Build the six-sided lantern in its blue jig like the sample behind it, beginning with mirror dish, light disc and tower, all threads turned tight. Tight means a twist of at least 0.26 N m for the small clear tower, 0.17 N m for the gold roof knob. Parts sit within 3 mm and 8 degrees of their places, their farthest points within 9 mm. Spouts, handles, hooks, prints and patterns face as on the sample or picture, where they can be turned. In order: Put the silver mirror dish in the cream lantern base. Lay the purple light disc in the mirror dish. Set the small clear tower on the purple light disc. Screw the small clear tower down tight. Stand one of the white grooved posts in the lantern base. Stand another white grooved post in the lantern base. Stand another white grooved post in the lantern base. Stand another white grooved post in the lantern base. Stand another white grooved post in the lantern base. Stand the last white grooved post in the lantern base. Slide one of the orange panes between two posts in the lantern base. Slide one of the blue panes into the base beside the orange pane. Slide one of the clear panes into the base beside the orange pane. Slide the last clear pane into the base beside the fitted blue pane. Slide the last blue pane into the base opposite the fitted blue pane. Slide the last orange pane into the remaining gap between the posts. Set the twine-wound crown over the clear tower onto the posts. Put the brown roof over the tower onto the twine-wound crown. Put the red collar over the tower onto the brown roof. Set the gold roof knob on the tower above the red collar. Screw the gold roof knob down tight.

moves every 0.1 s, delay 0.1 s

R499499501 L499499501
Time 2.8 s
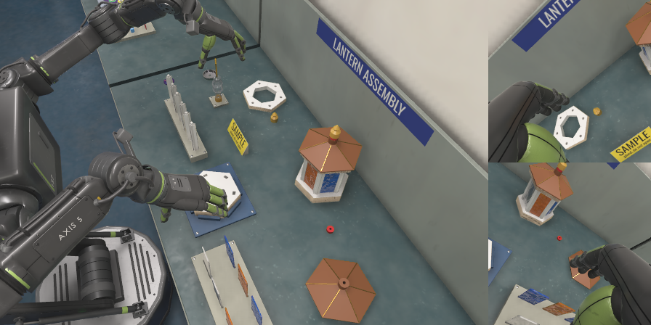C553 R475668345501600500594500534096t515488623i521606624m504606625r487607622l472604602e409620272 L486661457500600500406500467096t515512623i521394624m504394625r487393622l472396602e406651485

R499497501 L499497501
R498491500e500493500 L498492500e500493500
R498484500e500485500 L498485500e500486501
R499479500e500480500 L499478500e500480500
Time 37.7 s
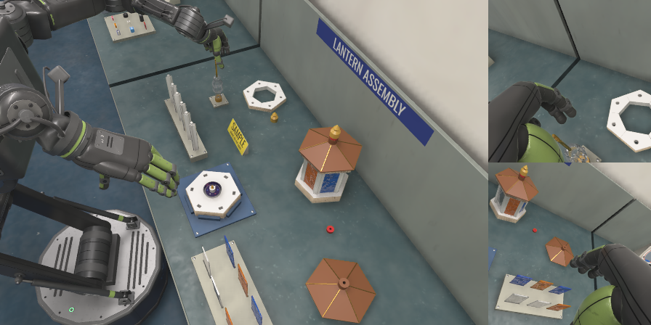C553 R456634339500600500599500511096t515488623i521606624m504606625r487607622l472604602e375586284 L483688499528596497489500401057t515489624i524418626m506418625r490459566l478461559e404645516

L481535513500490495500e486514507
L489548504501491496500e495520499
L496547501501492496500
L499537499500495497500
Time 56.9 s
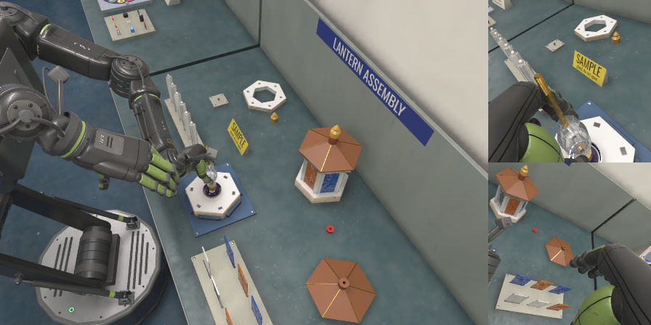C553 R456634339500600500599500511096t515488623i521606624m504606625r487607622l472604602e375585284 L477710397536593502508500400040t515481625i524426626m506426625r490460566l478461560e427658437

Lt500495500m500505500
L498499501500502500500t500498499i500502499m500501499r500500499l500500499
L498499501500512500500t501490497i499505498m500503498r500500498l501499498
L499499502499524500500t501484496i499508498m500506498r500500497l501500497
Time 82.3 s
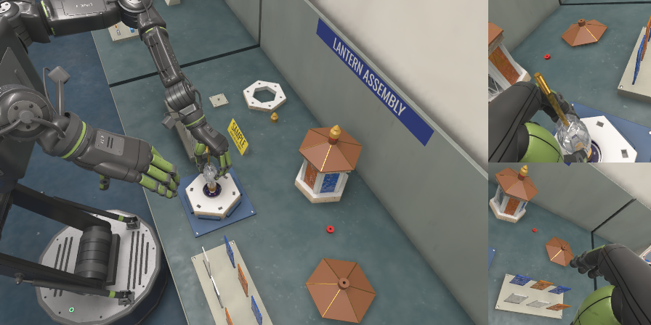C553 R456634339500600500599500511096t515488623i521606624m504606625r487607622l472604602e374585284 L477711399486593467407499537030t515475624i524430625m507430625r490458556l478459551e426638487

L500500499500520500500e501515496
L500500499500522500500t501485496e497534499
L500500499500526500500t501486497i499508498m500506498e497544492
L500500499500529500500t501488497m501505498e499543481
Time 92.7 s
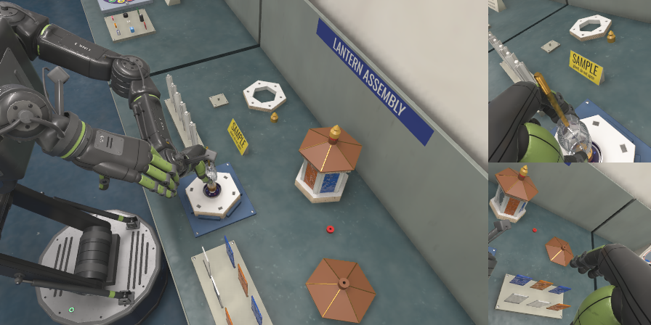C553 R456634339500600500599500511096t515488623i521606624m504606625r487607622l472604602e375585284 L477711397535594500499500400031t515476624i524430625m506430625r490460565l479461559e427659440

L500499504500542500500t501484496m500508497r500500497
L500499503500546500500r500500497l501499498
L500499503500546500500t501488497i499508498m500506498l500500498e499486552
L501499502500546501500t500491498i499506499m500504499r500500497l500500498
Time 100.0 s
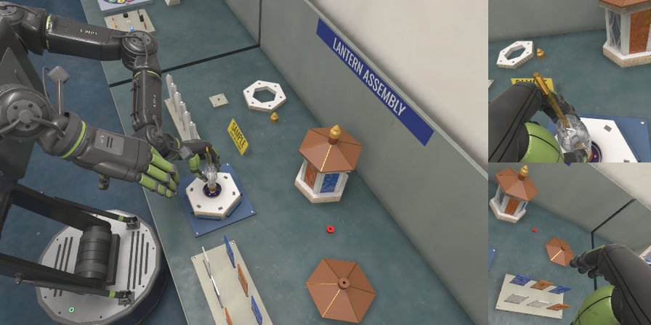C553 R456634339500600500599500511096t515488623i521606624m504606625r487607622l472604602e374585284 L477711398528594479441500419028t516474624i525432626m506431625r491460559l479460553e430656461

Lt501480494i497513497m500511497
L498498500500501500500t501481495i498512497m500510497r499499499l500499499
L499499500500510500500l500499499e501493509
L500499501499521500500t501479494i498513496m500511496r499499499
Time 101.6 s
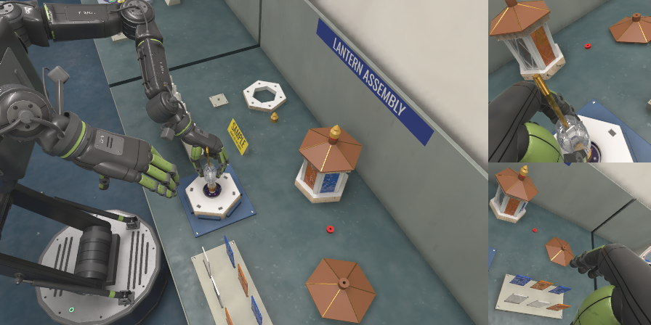C553 R456634339500600500599500511096t515488623i521606624m504606625r487607622l472604602e374585284 L477711398500593464400499499028t515474624i524432626m505432625r490457556l478458551e426647485

L499499500499534500500e502477502
L499499500499526500500
L499498499499515500500
hold
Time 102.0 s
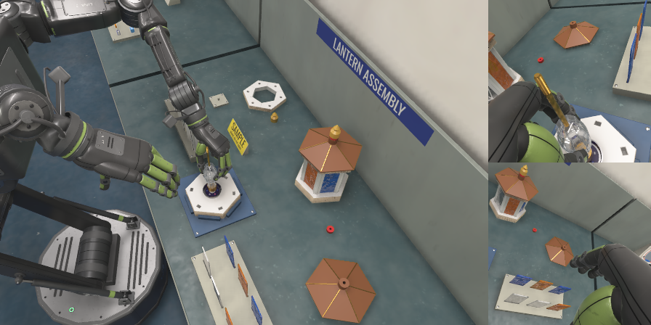C553 R456634339500600500599500511096t515488623i521606624m504606625r487607622l472604602e374585284 L477711398484593467409500542028t516475624i524432626m506432625r490457556l478458551e426638487

hold
hold
L498499499500508501500
L499499499501517500500
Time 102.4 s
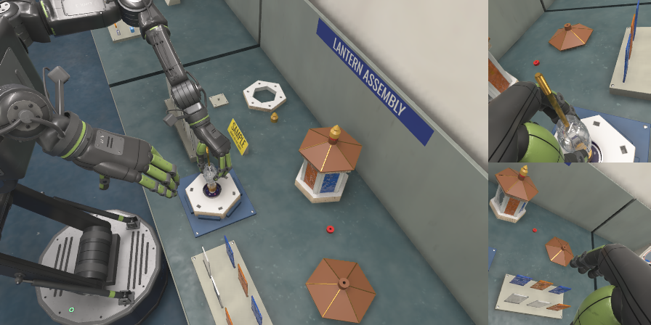C553 R456634339500600500599500511096t515488623i521606624m504606625r487607622l472604602e374585284 L477711398483593468411500546028t516475624i524432626m506432625r490457556l478458551e427637486

L499499499500521500500e499526498
L499498498500525500500t500473491m500511497e496541497
L499498499500528500500e497543488
L498499499500528501500
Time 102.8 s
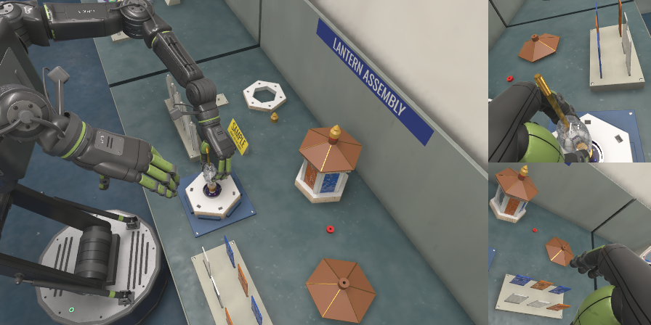C553 R456634339500600500599500511096t515488623i521606624m504606625r487607622l472604602e374585284 L478711398475594475430500572028t518475624i524432625m506433625r490457556l478458551e426646485

L498499499500527501500
L497498499500522500500t497474491i498514496
L496498499500512500500
L496498500500504501500t495474491m500509497
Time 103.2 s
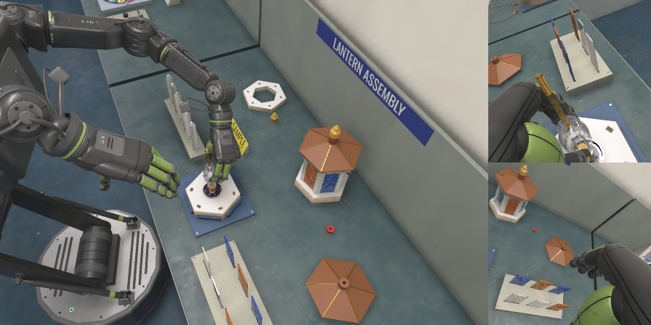C553 R456634339500600500599500511096t515488623i521606624m504606625r487607622l472604602e374585284 L478711398468594484457501590028t520476624i524432625m506433625r490457556l478458551e427655476

Lm500508497
Lt494474491
Lt496485496i499508498m500505498
Lt500499500i500501500m500501500
Lt500502500i500498500m500498500
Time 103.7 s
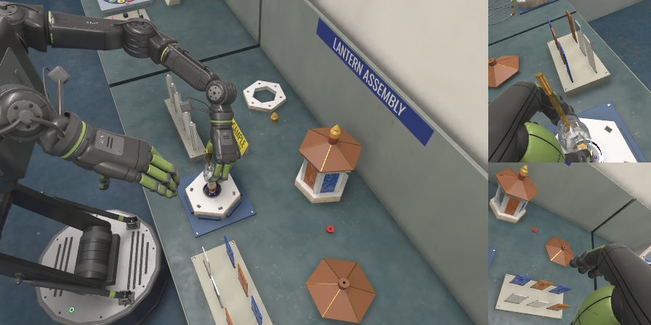C553 R456634339500600500599500511096t515488623i521606624m504606625r487607622l472604602e374585284 L478711398468593484458501591029t520476625i523432625m505433624r490457556l478458551e427655475

Lt500504500i500496500m501496501
L497499502501495500500t499505499i500493500m501494500r500501502l500501501
L498500503501482500500t497504500i500495500m501493500r500502504l500501503
L499500503500474500500t497502500m500496500r500503505l500501503
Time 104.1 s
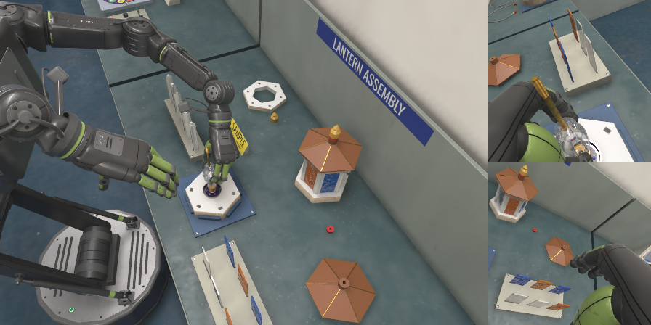C553 R455634339500600500599500511096t515488623i521606624m504606625r487607622l472604602e374585284 L478711398468593483452500588039t519481624i523426626m506428625r490458557l478459552e427655476

L498499503500473500500t497500500r500501506l501501506e496484522
L497499502500475500500t498499500l501501504
L497499501500476500500r500500504l500500503
L497499501500476500500l500500502e500485506
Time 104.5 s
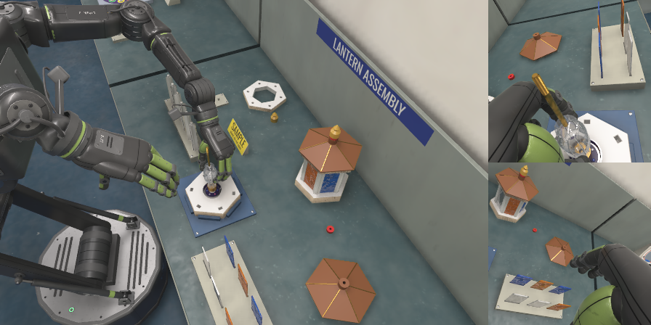C553 R456634339500600500599500511096t515488623i521606624m504606625r487607622l472604602e374585284 L477711398477593472422500563042t515482624i523425625m506425625r490459564l479460557e425649486

L497499501500475500500r500500502e496502507
L497499501499473500500r500500501e493521506
L497499501499472500500e492531502
L498499501500470500500e493535494
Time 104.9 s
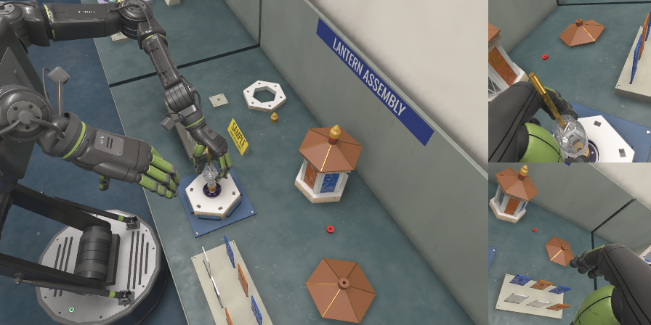C553 R456634339500600500599500511096t515488623i521606624m504606625r487607622l472604602e374585284 L476711398489593465404499529042t515482624i523425625m506425625r490460566l478460559e424649489

L498499501501460500500
L497499500500454500500
L497498499500459499500
L497499500501469499500e507509471
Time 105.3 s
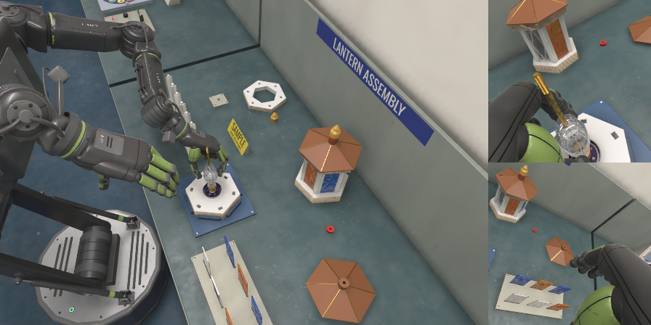C553 R456634339500600500599500511096t515488623i521606624m504606625r487607622l472604602e374585284 L476711398509593464404499471042t515482624i523425625m506425625r490460566l478460559e422663483

L498499500501483500500
L499499501
hold
hold
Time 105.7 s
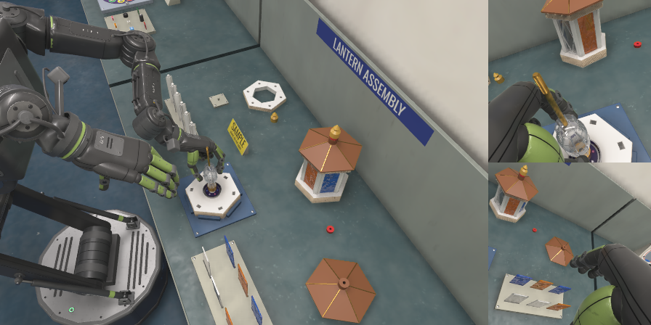C553 R456634339500600500599500511096t515488623i521606624m504606625r487607622l472604602e375585284 L476711398517593468413499451042t515482624i523425625m506425625r490460566l478460559e424665475

L499499501t500491500i500508500m500508500
L500499501500501500500t500495500i500502500m500502500
Lt501482496i500509498m500508498r500500498l501500499
Lt503469489i499515496m500514495r500500497l501500497
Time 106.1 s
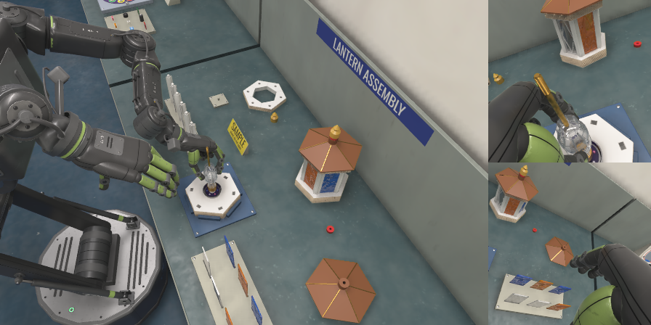C553 R456634339500600500599500511096t515488623i521606624m504606625r487607622l472604602e375585284 L477711398517593468412499452033t515476625i523429625m506428625r490460566l478460559e424665475

Lt504460482i498520493m500519492r500500497
L499498501500502499500t504462483r500500497l500500498
L500498501500512499500t504461482i497521493m499520492r500500497l500500498
L501498502499522500500r500500497l500500498
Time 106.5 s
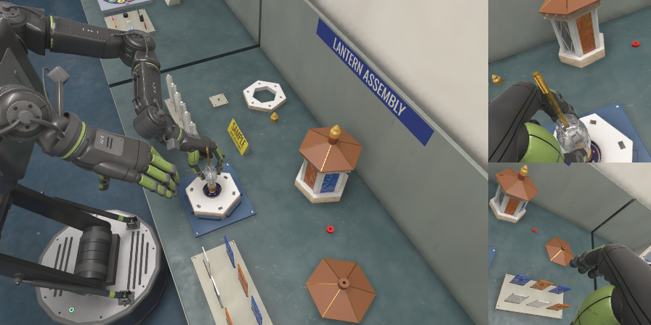C553 R456634339500600500599500511096t515488623i521606624m504606625r487607622l472604602e374585284 L477711398516593468411500455028t516473624i524430625m507430624r490460562l479460556e424665476

L500498502499527500500r500500497l501499498
L500498501500526500500t500462483i498520494m500517494r500499497l500499498e496488520
L499498499500517500500t497464485i499519495m500515495l500499498
Lt495466486i499518495m501513496r500499498l500499498
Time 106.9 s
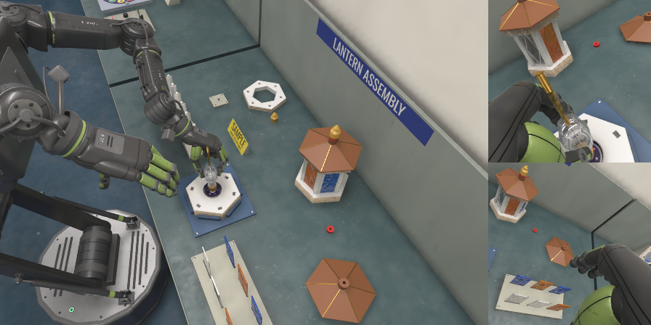C553 R456634339500600500599500511096t515488623i521606624m504606625r487607622l472604602e375585284 L477711399504593465401500489028t522474624i522430625m505433624r490459558l479459553e422661485

L498498498t494468487i499517496m501511496
Lt493470488i499516496m501510496r499499499l500499499
L498498498499503501500t492471489i500515496m501509497r499499499
L499498498499509501500t491472490i500514496
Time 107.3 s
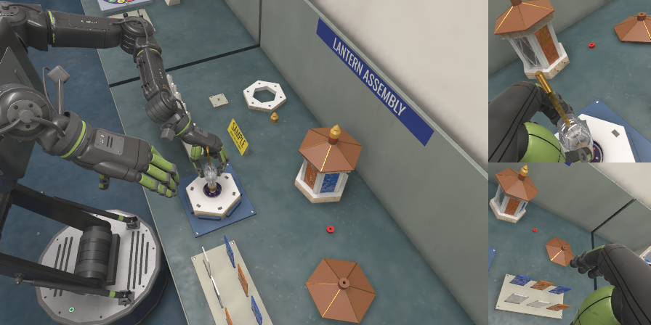C553 R456634339500600500599500511096t515488623i521606624m504606625r487607622l472604602e374585284 L477711399504594465400500491028t521474624i523430625m505433624r490458557l478458551e422661486

L499498498499516501500t491473490r500499499
L499498498499519500500t491473490i499513497m501508497
L499498498499518500500e501489506
L498498498499512500500t491470489i499515497m501510497
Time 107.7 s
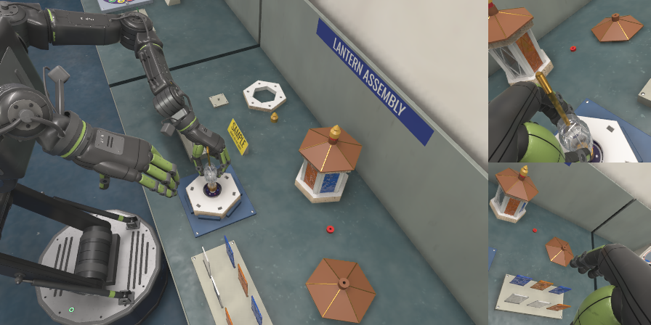C553 R456634339500600500599500511096t515488623i521606624m504606625r487607622l472604602e374585284 L477711399496593465401500512028t520474624i523430625m505433624r490457556l478458551e421659488

L498498497499506500500t491469488i500517496m501511497
Lt491468487
Lt490469487
Lt496477493i499512497m501507497
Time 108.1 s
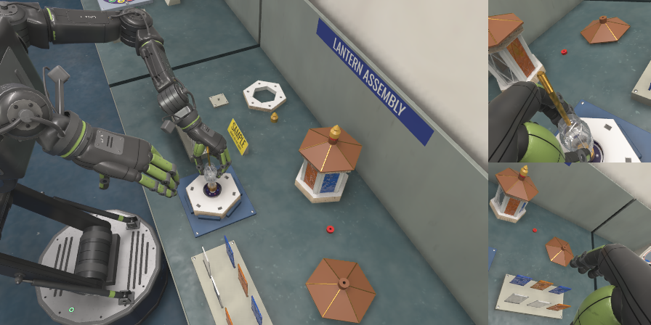C553 R456634339500600500599500511096t515488623i521606624m504606625r487607622l472604602e374585284 L477711399494593465402500518028t520475624i523430625m505433624r490457556l478458551e422657490

Lt497492498i500504499m500503499
Lt500501500i500499500m500499500
L497498497499501501500t500503500i500497500m500497500
L497498498t500504500i500495500m500495500
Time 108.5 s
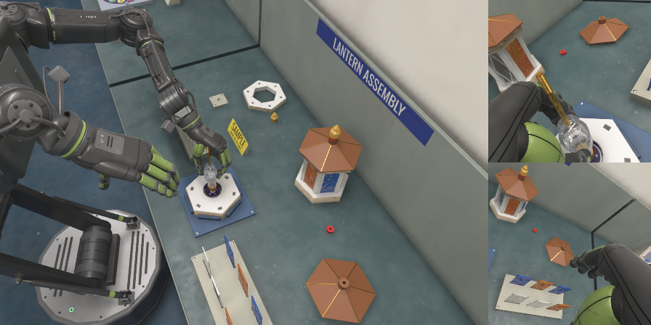C553 R456634339500600500599500511096t515488623i521606624m504606625r487607622l472604602e374585284 L477711399494593464402500519031t520476625i523429625m505432624r490457556l478458551e422656489

L498492499t498508500i500493500m501492501r500500503l501502503
L498485500500501500500t496505500i500497500m501492501r500501504l500501503
L499480502r500502507l500502505
L500478502m501500500r500501504l500501503
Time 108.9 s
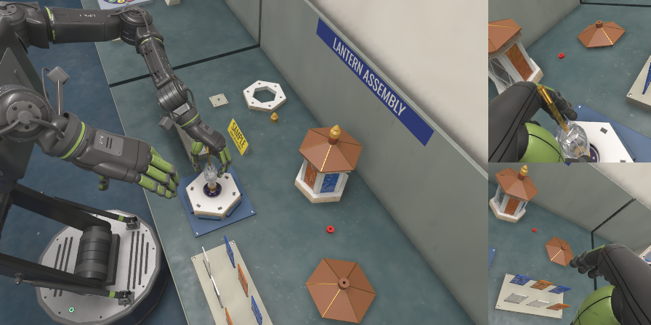C553 R456634339500600500599500511096t515488623i521606624m504606625r487607622l472604602e374585284 L477707398493593464402500520045t517483625i523423625m506423625r490458559l478459554e422655490

L499479501t499500500m500502500r500499503
L499482501t499499500r500500502l500500502
L499490501r500500502
L499496501
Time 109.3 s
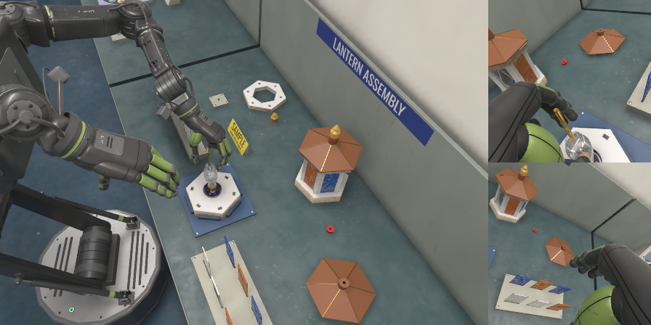C553 R456634339500600500599500511096t515488623i521606624m504606625r487607622l472604602e375585284 L477699398493593464402500520044t516483625i523424625m506424625r490459564l478460557e423651490

Lr500500502l501500501
Lr500501501l501500501
Lr500501501
Ll500501501
Lt499501500i500499501m500501500
Lt500507501i499492502m499509497
Lt500518501i496481501m499525479
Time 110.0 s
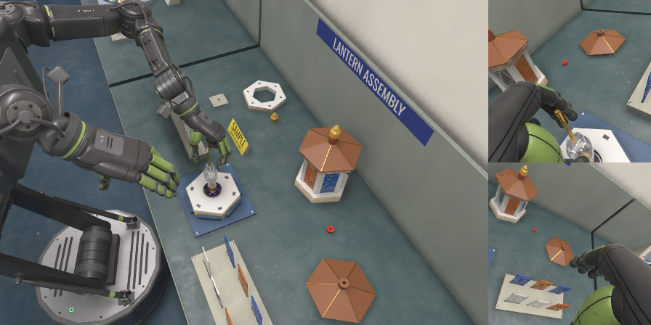C553 R456634339500600500599500511096t515488623i521606624m504606625r487607622l472604602e375585284 L477699398493593464402500520044t515483625i523422626m506425625r490460566l478461560e423650491

Lt500525499i495476498m500530459
Lt500522497i494481496m501520461
Li495490497m501505476
Li497496499m501502491
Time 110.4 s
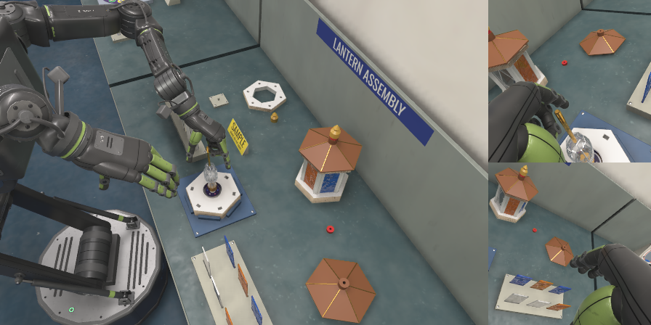C553 R456634339500600500599500511096t515488623i521606624m504606625r487607622l472604602e375585284 L477699398493593464402500520067t515509624i517397624m506456583r490460566l478461560e423650491

Lm500501494
Lt500501500m500500496
hold
hold
L498495507501503500500t500486502i500507502
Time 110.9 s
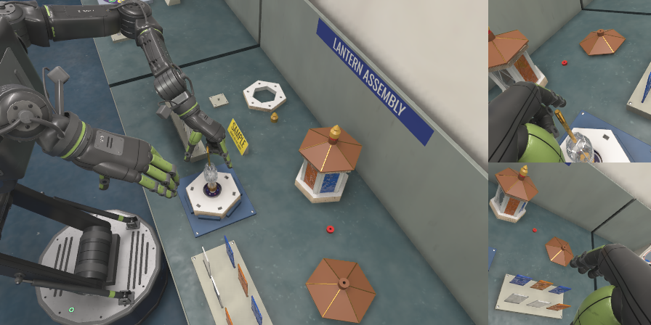C553 R456634339500600500599500511096t515488623i521606624m504606625r487607622l472604602e375585284 L477699398493593464402500520072t515512623i515394624m506456575r490460566l478461560e423650491

L497492515502506499500t500483502i500511502e496488512
L496492524503509498500t500486501i500513501
L494494530504511498500t500490500i500512500
L493496536504512498500t500490500i500510500
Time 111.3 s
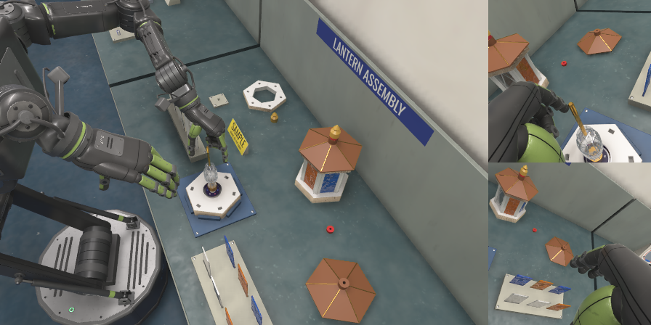C553 R456634339500600500599500511096t515488623i521606624m504606625r487607622l472604602e374585284 L476696404491594468404501528051t515497625i515406626m506456575r490460566l478461560e421647495

L492497540504513498500t500488500i500511500
L492498541504513498500t500489500i500511500
L491498541504513498500t500491500i500511500
L489498541504514497500t500492500i500512500
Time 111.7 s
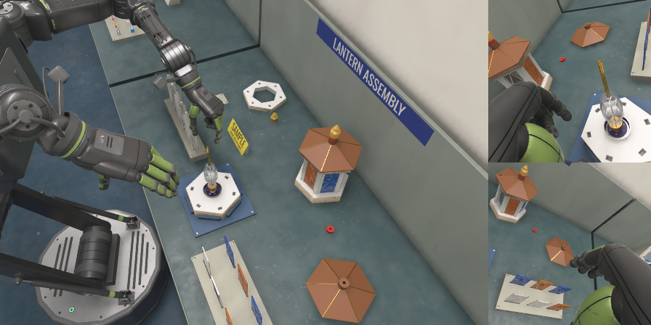C553 R456634339500600500599500511096t515488623i521606624m504606625r487607622l472604602e374585284 L474696421489596476411502545031t515484625i515420626m506456575r490460566l478461560e413643507

L488499541504514497500t500499499i500505499e477493522
L485500539504513497500t501484496i502518496m500500498r500500498l501499498
L482498538504513497500t500496499i500505499m500500499r500499500l501500500
L479499537504514497500t501483496i502516496m500500498r500500498l500500499
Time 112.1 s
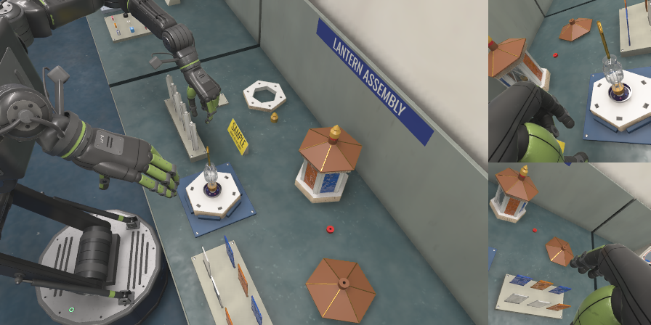C553 R456634339500600500599500511096t515488623i521606624m504606625r487607622l472604602e374585284 L469696439490598483422503562015t515475624i516433624m506456574r490460566l479461559e402641517

L477499537504514496500t500504502i499494502m500500501r500500501l500500501
L475499535504514496500t500494499i500505499m500500499r500500499l500500499
L474499534503514496500t499508502i498491502m500500501r500500501l500500501
L475500532503513496500m500500501
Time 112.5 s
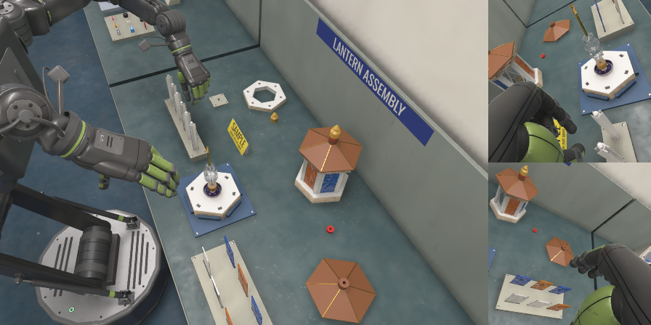C553 R456634339500600500599500511096t515488623i521606624m504606625r487607622l472604602e375585284 L460695456493599491436503577005t516468623i516439624m506456573r490460565l479461559e389641526

L475502531503513496500
L478504528503513496500
L481506524503511497500
L488510515502508498500
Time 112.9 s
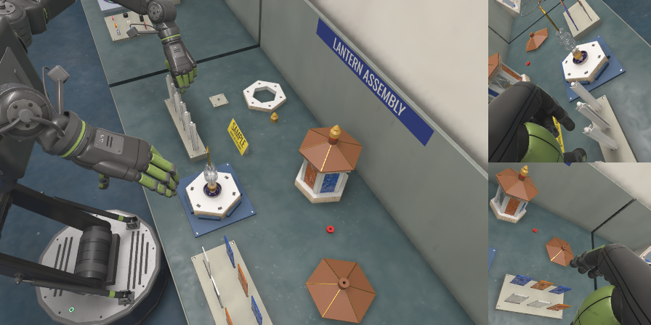C553 R455634339500600500599500511096t515488623i521606624m504606625r487607622l472604602e375585284 L450697470499600496453503588013t515473624i515434625m506456574r490460566l478461560e376641531

L494512507501505499500
L497507502
hold
L499499500
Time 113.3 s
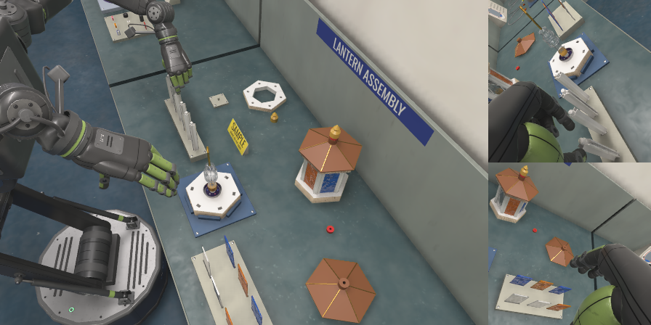C553 R456634339500600500599500511096t515488623i521606624m504606625r487607622l472604602e375585284 L447701475501600497460503592013t515473624i515434625m506456574r490460566l478461560e373642532

hold
L499500500
L500504499
L500510499
L499513499
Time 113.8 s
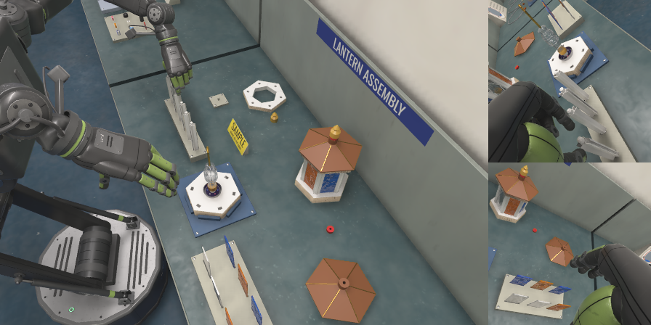C553 R456634339500600500599500511096t515488623i521606624m504606625r487607622l472604602e375585284 L447702475501600497460503592013t515473624i515434625m506456574r490460566l478461560e373642532

L499513499
L499511500e503501499
L499509500e501499500
L500505499
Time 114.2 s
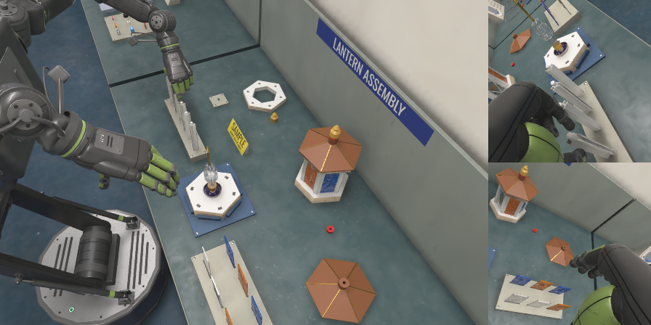C553 R456634339500600500599500511096t515488623i521606624m504606625r487607622l472604602e375585284 L447708475500600497460503592013t515473624i515434625m506456574r490460566l478461560e374643531

L499501499
hold
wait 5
L500498499
hold
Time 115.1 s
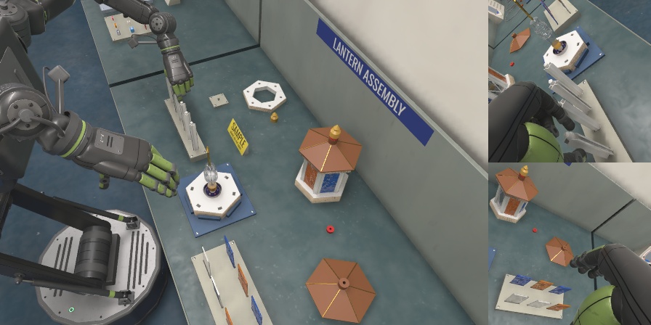C553 R456634339500600500599500511096t515488623i521606624m504606625r487607622l472604602e375585284 L447709474501600497460503592013t515473624i515434625m506456574r490460566l478461560e375643531

hold
L499499500
Lt500495500i500504500
hold
Lt500495500i500504500
